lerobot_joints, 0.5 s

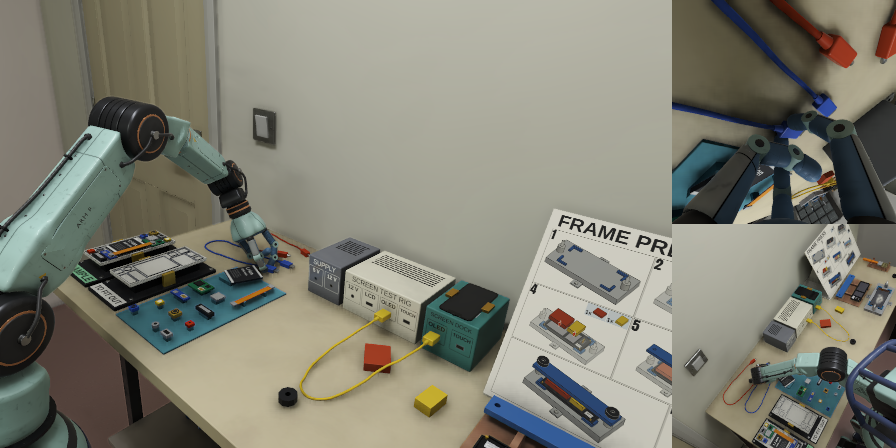R joints -24 35 82 -37 61 111, 557 125 10, 19 -43 -88, 35 -81 47, 23, tips 0 29 102, 15 5 143, -15 5 143. Torso joints 246. Base. Camera -98 -731 565, 68 64 -37, 70 -71 6
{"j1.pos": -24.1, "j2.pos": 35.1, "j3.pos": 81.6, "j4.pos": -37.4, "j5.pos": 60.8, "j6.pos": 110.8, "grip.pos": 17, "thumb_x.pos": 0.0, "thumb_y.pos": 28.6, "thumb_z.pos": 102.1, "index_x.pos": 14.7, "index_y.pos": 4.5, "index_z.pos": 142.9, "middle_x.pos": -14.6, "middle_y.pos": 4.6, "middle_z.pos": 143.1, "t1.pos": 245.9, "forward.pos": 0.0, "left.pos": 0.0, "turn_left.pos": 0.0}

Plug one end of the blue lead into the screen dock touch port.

{"j1.pos": -25.5, "j2.pos": 34.7, "j3.pos": 80.5, "j4.pos": -42.4, "j5.pos": 65.1, "j6.pos": 113.8, "grip.pos": 6, "thumb_x.pos": 0.0, "thumb_y.pos": 28.6, "thumb_z.pos": 102.0, "index_x.pos": 0.7, "index_y.pos": 3.2, "index_z.pos": 135.7, "middle_x.pos": -0.8, "middle_y.pos": 2.3, "middle_z.pos": 135.9, "t1.pos": 245.9, "forward.pos": 0.1, "left.pos": 0.0, "turn_left.pos": 0.0}
